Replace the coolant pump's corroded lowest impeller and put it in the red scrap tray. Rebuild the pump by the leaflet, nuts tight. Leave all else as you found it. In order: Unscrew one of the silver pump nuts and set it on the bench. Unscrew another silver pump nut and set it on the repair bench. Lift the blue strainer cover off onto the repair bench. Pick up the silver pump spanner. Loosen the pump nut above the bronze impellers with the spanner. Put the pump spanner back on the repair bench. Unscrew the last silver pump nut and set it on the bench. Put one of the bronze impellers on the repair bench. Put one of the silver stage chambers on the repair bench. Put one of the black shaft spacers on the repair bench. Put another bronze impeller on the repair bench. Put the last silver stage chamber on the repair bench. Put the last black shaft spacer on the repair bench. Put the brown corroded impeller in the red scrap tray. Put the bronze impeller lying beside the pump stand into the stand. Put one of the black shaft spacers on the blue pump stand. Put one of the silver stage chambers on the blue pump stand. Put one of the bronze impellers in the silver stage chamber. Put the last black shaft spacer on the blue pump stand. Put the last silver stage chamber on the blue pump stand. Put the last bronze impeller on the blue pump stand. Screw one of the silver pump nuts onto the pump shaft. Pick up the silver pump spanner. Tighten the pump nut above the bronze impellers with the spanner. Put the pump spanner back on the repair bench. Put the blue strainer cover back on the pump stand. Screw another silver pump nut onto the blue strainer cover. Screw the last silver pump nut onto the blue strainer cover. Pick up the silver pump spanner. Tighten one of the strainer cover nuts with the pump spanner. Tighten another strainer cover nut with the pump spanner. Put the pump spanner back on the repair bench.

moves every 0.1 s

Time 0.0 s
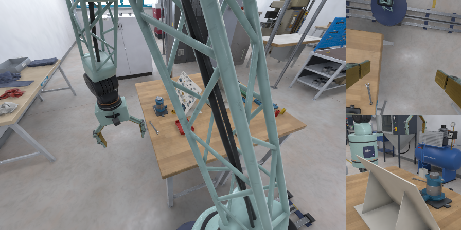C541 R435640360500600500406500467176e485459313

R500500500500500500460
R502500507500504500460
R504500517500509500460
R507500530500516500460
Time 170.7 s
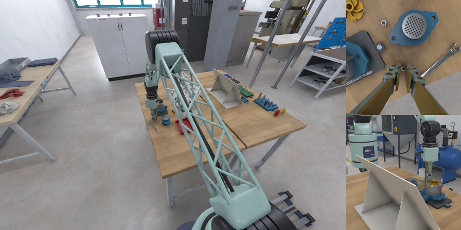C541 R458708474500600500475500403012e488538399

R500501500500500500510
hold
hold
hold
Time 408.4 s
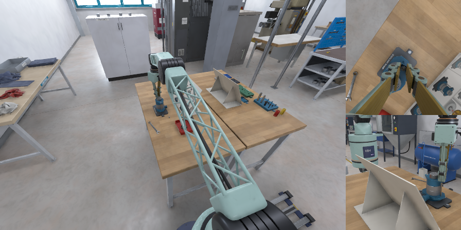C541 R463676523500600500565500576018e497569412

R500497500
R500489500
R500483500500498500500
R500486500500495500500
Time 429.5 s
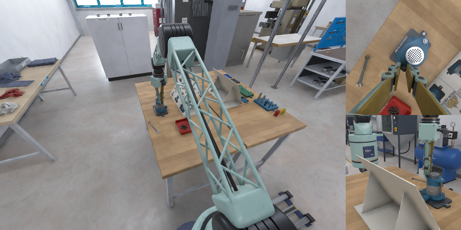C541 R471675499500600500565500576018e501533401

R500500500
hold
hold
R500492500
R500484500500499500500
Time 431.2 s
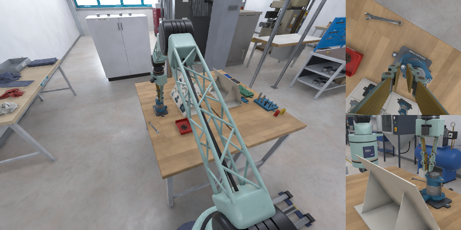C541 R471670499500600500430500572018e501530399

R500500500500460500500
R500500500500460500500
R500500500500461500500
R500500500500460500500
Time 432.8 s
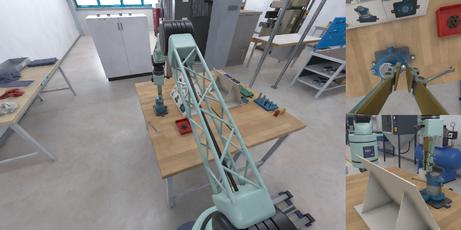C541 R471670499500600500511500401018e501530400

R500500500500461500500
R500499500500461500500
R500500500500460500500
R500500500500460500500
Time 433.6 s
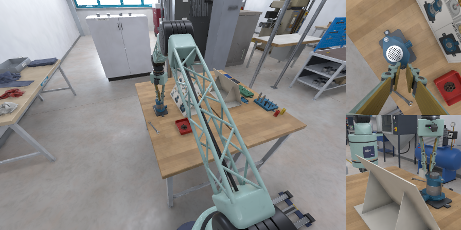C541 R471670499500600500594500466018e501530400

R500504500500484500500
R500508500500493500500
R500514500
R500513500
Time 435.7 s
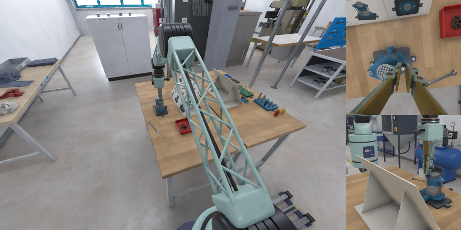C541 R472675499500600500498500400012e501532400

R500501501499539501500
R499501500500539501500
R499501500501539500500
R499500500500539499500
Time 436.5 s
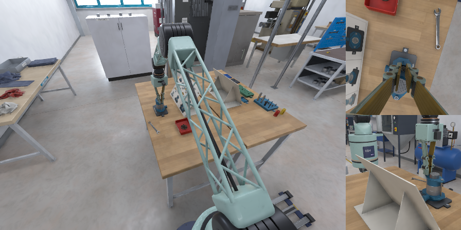C541 R472675499500600500406500467012e501532401

R499500501500539500500
R499500501500538500500
R500500501500538500500
R500500501501538500500
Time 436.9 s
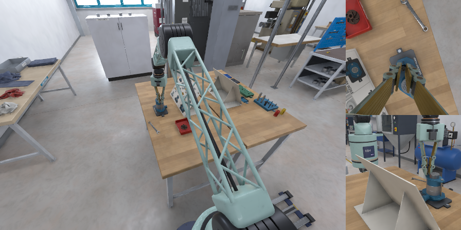C541 R471675499500600500403500525012e501533401

R500500501501539500500
R500500501500539500500
R500500501499539500500
R500500501500539500500
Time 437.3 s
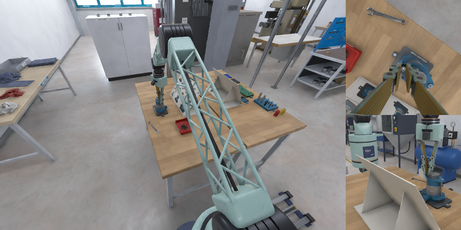C541 R471675499500600499435501576012e501533401

R500500500501539500500
R500500500501538500500
R500500501499539500500
R500500501498540501500
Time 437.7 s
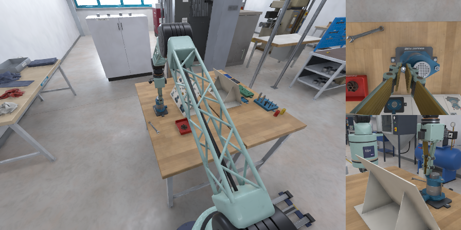C541 R471675499501600500489500599012e501532400

R500501501499540501500
R500501500500539500500
R500501500500539500500
R500501500500536500500
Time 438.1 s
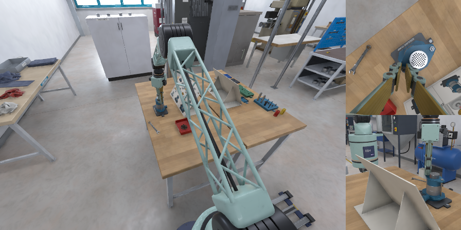C541 R471675499500600500547500588012e501533401

R500500500500527500500
R500500500500517500500
hold
R500500500500501500510
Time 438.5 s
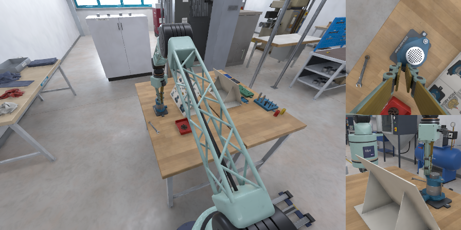C541 R471675499500600500565500576012e501533401

R500500500500500500505
hold
hold
hold
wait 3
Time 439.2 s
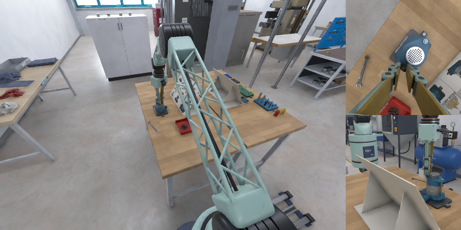C541 R471675499500600500565500576018e501533401

R500491500
R500484500
R500485500500496500500
R500494500500489499500
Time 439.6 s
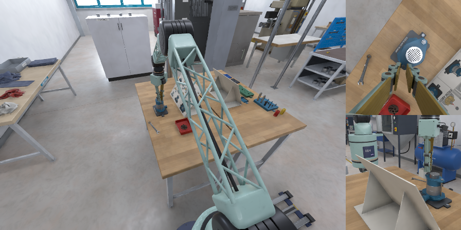C541 R471670499500600501563500577018e501530400

R500500500499478499500
R500500500499469500500
R500500501500463500500
R500501500500460500500
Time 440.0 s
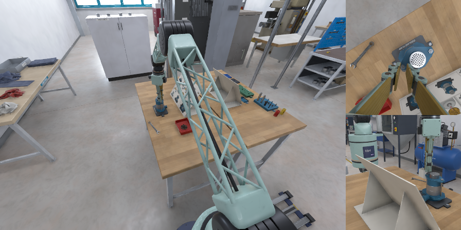C541 R471670499500600500524500597018e501530399

R500500499500460500500
R500500500500460500500
R500500500500460500500
R500500500500460500500
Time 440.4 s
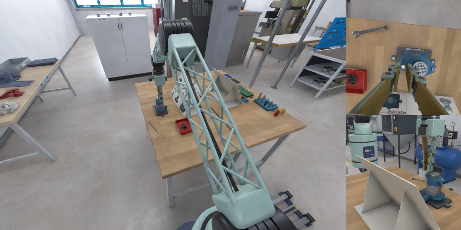C541 R471670499500600500463500593018e501530399

R500500500500460500500
R500500500500460500500
R500500500500460500500
R500500500500461500500
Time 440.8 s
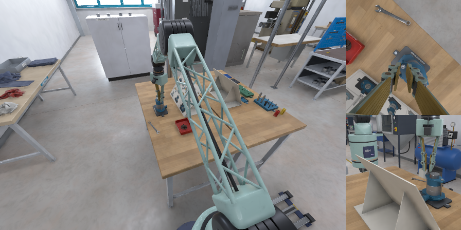C541 R471670499500600500416500554018e501530399

R500500500500461500500
R500499500500460500500
R500500500500460500500
R500500500500460500500
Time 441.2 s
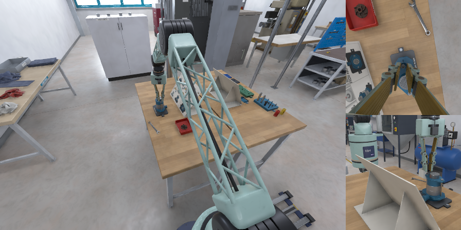C541 R471670499500600500400500496018e501530399

R500500500500460500500
R500500500500460500500
R500500500500460500500
R500500500500460500500
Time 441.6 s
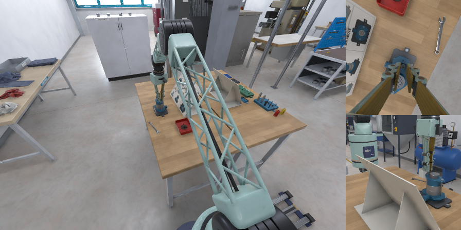C541 R471670499499600500421500438018e501530399

R500500500500460500500
R500500500500460500500
R500500500500460500500
R500501500500460500500
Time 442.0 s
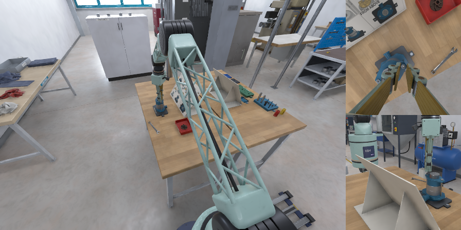C541 R471670499499600500472500404018e501530399

R500500500500460500500
R500500500500460500500
R500500500500460500500
R500501500500461500500
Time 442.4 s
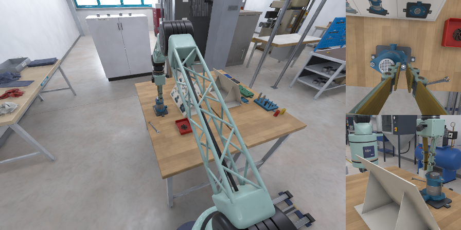C541 R471670499500600499533500406018e501530400

R500500500500461500500
R500500500500460500500
R500500500500460500500
R500500500500462500500
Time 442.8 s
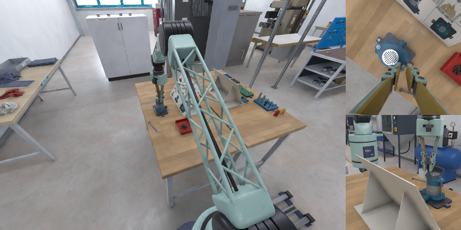C541 R471670499500600499582500442018e501531400

R500500500500465500500
R500501500500473500500
R500504500500484500500
R500509500500493500500
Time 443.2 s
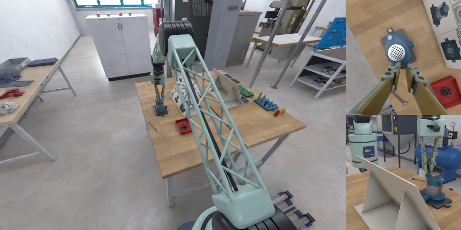C541 R471671499500600499598499480018e501531400

R500515500
R500513500
R500506500501500500491
hold
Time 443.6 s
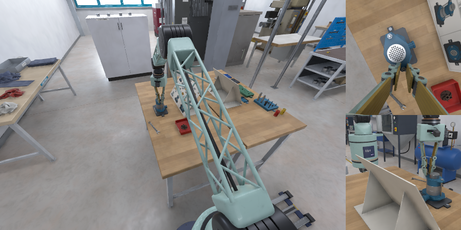C541 R471676499501600500598499482018e501533401

hold
hold
hold
hold
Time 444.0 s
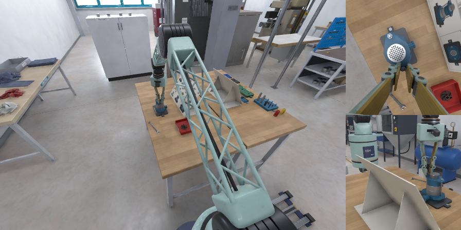C541 R471675499500600500598500482017e501533401

hold
hold
hold
R500500500500500501496
hold
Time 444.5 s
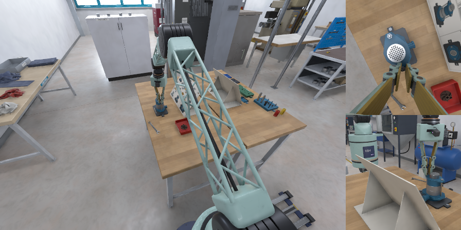C541 R471675499500600500598500482012e501533401

hold
hold
hold
R500500500500509500500
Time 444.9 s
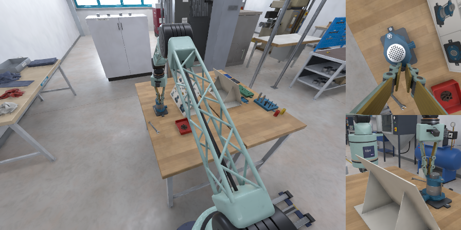C541 R471676499500600500598500480012e501533401

R500500500500520500500
R500500500500529500500
R500500500500536500500
R499500500500539500500
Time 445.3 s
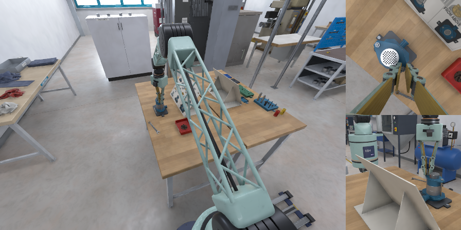C541 R472676499500600500577500437012e501533401

R499500500500539500500
R500500500500539500500
R500500500500539500500
R500500501499540501500
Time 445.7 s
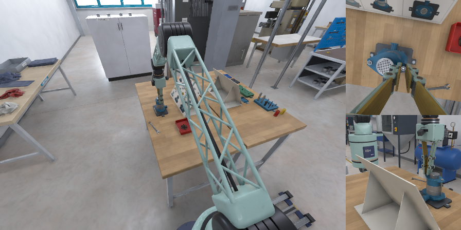C541 R471675499501600501529501404012e500532400

R500500501498540501500
R500500501499540501500
R500500501499539500500
R501500500500539500500
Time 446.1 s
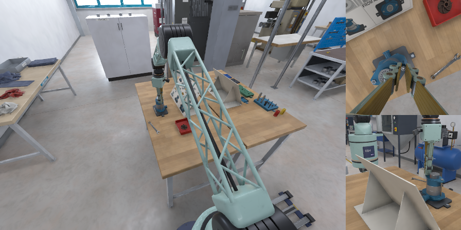C541 R471675499500600499468499405012e501533401

R500500500500539500500
R500500500501538500500
R500500500500539500500
R500500500500539500500
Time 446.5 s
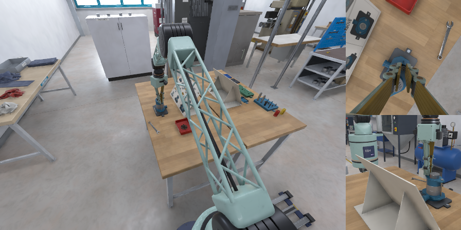C541 R471676499500600500420500440012e501533401

R500500500500538500500
R500500500500538500500
R500500500500539500500
R500500500500539500500
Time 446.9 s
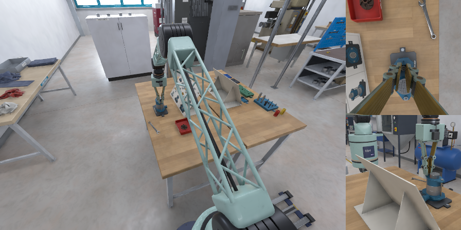C541 R471676499500600500400500496012e501533401

R500500500500539500500
R500500500500539501500
R500500500500538501500
R500500500500538500500
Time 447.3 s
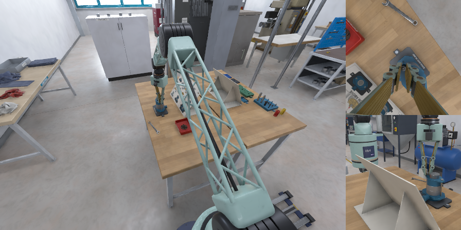C541 R471676499500600500415500553012e501533401

R499500500500539500500
R499500500500539500500
R499500500500539500500
R499500500500539500500
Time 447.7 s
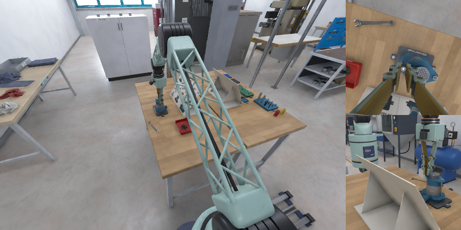C541 R471676499501600501459499591013e500532400

R500501501499540501500
R500501501499540502500
R500501501499539501500
R500501501499539500500
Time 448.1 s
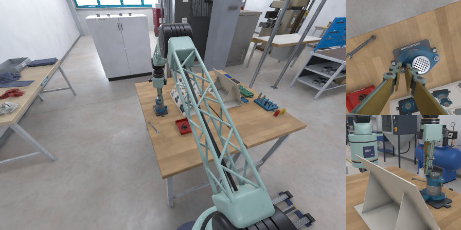C541 R471675499500600500519500598012e501533401

R501501500500540500500
R501501500501536500500
R501501500501527500500
R500501500499517499500
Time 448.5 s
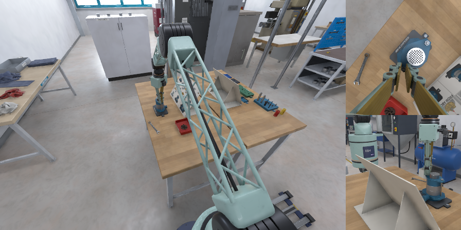C541 R471676499500600500563500578012e501532400

R500501500499507500500
R500501500500501500510
R501501500501500500505
hold
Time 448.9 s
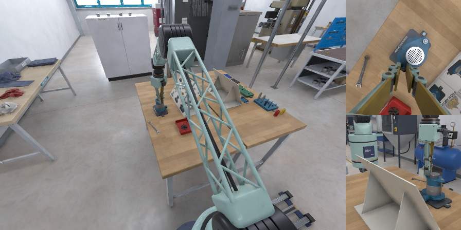C541 R471676499500600500566500575021e501533401

hold
hold
R499500500
hold
hold
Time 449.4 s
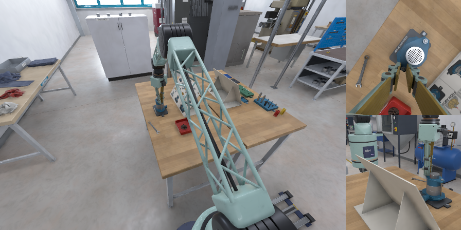C541 R471676499500600500565500576018e501533401

hold
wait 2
R500491500
R500483500500499500500
R500484500500496500500
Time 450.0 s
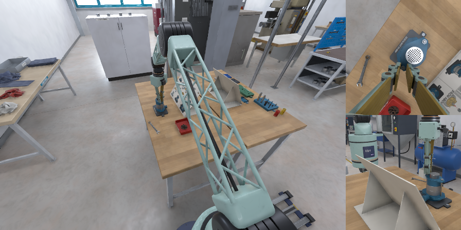C541 R471672499500600501565499576018e501531400

R500493500499490500500
R500500500499479500500
R501500500500469500500
R500500500500463500500
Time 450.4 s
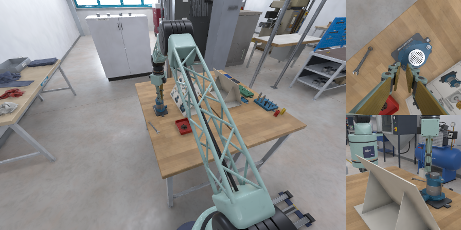C541 R471670499500600500539500592018e501530399

R500500500500461500500
R500500500500460500500
R500500500500460500500
R500501500500460500500
